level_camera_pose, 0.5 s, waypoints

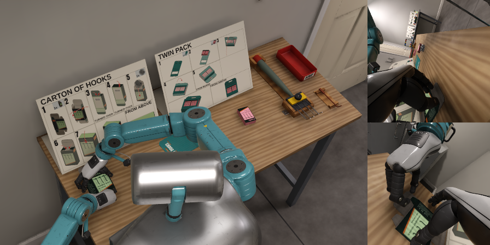R -163 1537 905, 11 99 7, -85 13 -51, 93, tips 15 -7 125, 21 101 126, 4 101 125. L -136 1539 835, -19 86 47, -86 8 -50, 22, tips 15 -28 124, 21 -66 126, 4 -65 125. Base. Camera 1567, 7 79 61, 100 -9 0
R459884476511599507415513449093t500500500i500500500m500500500 L466885459481586547414508450022t500500500i500500500m500500500 B500500500

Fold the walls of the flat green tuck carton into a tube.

R461885477502600501413503450093 L466885459481586547414508450023i500499500
